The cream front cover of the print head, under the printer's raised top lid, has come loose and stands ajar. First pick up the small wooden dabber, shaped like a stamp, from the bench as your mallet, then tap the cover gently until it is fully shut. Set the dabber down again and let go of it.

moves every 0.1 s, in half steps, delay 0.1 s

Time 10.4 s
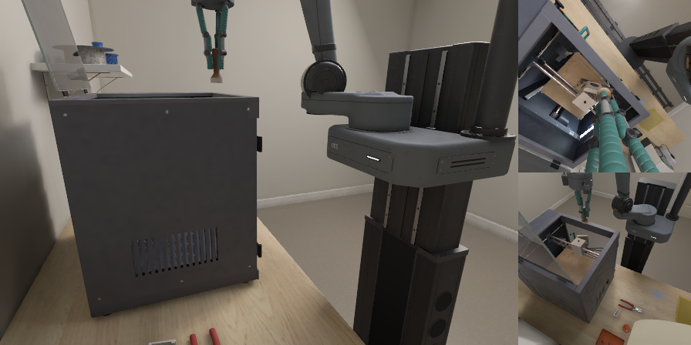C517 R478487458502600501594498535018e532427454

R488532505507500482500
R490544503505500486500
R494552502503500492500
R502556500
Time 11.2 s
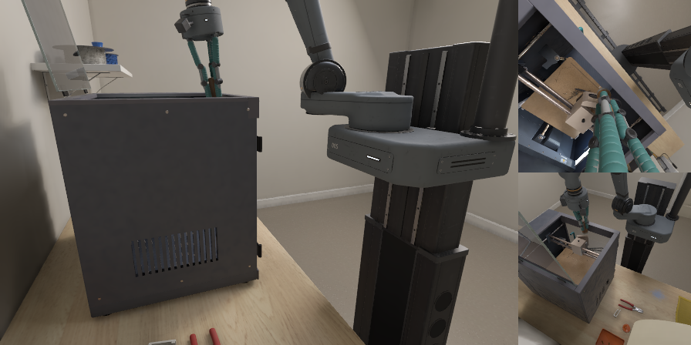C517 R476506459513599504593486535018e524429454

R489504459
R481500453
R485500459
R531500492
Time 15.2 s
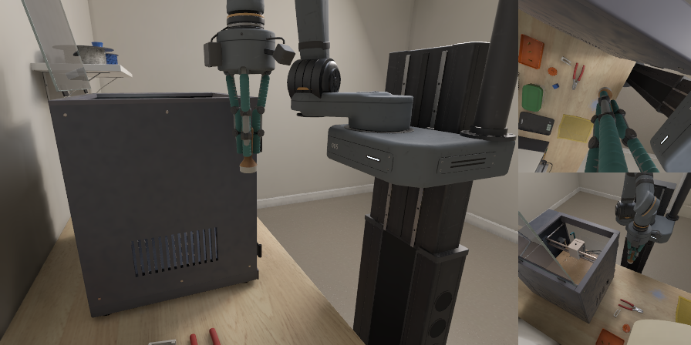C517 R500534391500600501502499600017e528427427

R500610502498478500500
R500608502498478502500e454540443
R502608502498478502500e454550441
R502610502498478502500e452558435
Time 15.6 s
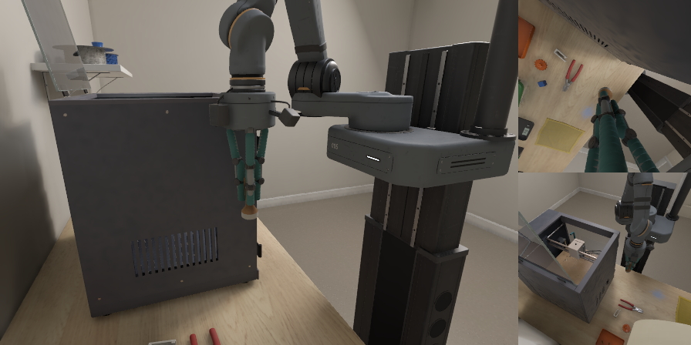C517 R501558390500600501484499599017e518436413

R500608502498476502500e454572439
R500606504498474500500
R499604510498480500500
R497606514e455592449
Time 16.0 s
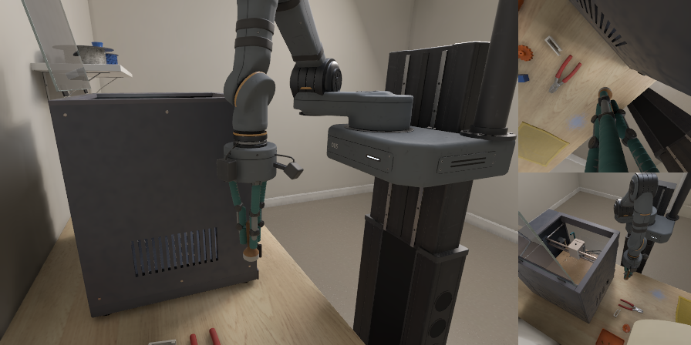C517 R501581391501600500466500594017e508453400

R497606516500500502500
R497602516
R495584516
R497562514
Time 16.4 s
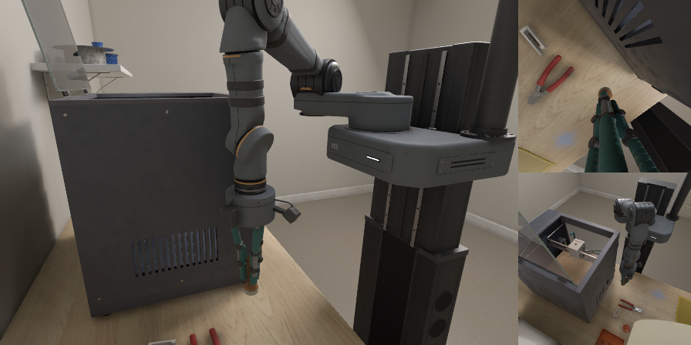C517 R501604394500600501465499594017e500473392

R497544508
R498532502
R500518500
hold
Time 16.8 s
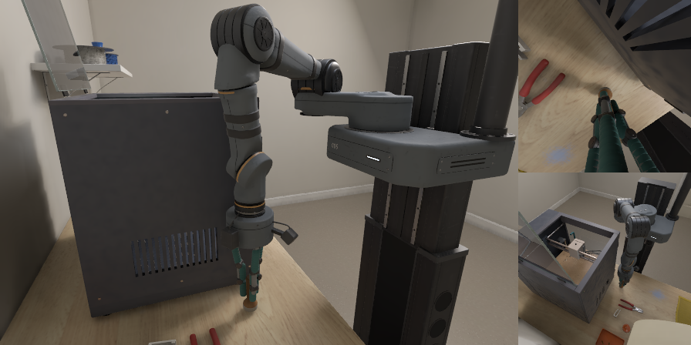C517 R500613395500600500465500594017e498481391

hold
R500500502502500500528
hold
R500500500500500500500
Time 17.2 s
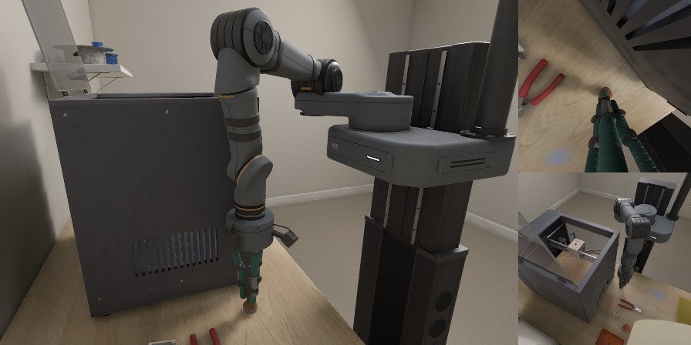C517 R500613395500600501465499594020e499481390

hold
hold
hold
hold
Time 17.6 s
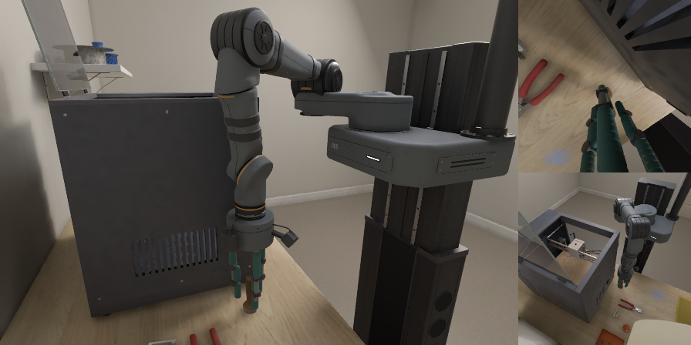C517 R500613395500600501465499594046e499481391

R500490500
R500478500
R500458498
R500436498500500500540
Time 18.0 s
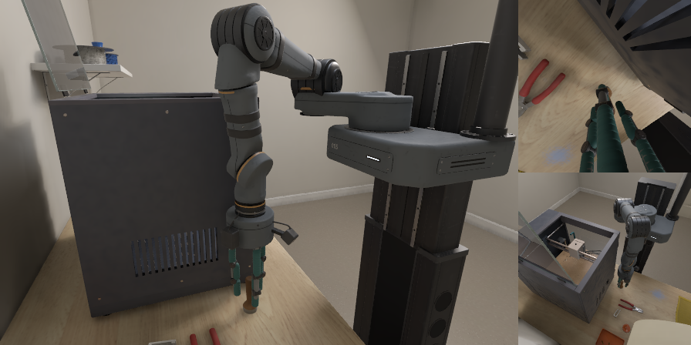C517 R500610395500600501465499594046e499476392

R502420494500500500540
R505410488500500500540
R507412482500500498540
R507420480502500498540
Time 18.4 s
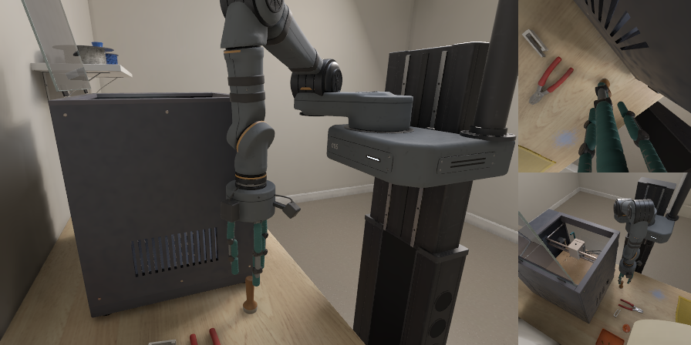C517 R501592393499600500465500594064e505457397

R505438484502500500540
R503460488502500500540
R502480494502500500540
R500492498502500500534e488488471
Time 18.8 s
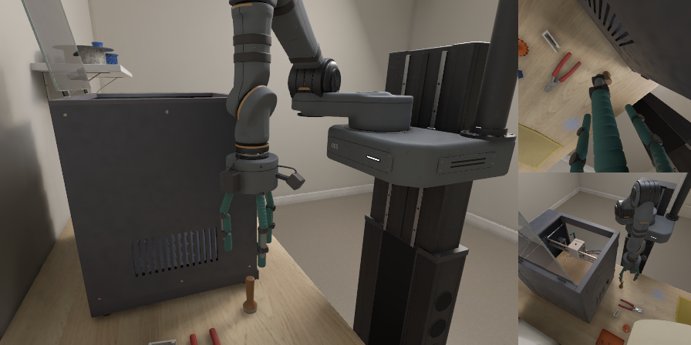C517 R502580390500600501465500594099e509448398

hold
hold
R500502500500500502500
R502498502
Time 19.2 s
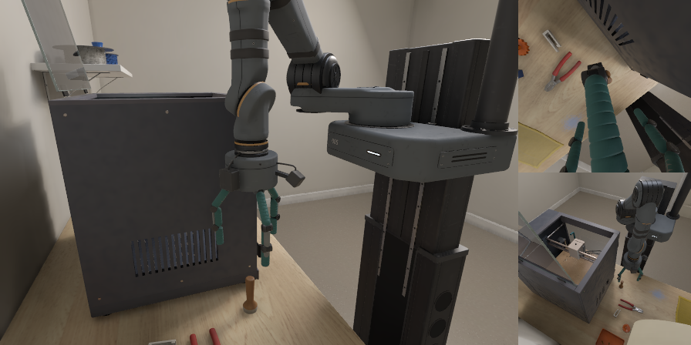C517 R502580390501600501465499594128e507447396

hold
hold
hold
hold
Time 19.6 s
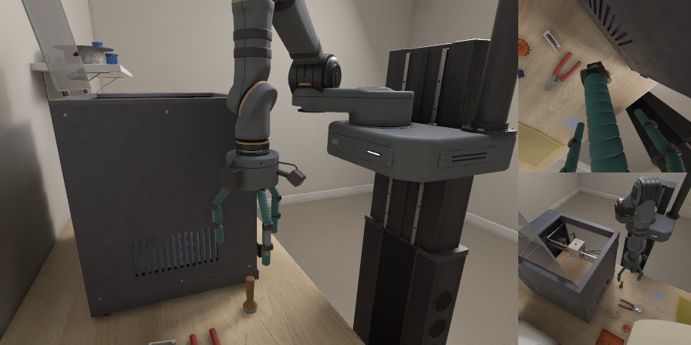C517 R502579390500600501465499594128e508448397

hold
hold
hold
hold
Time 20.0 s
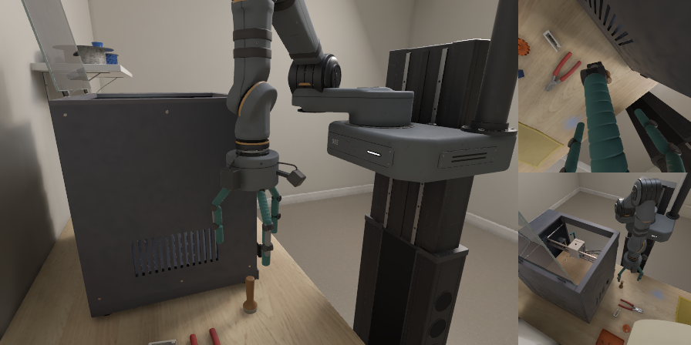C517 R502579390500600501465499594128e508448397

hold
hold
hold
hold
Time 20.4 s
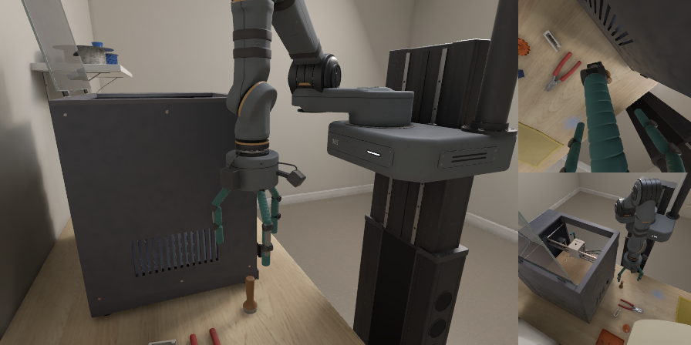C517 R502579390500600501465499594128e508448397

done
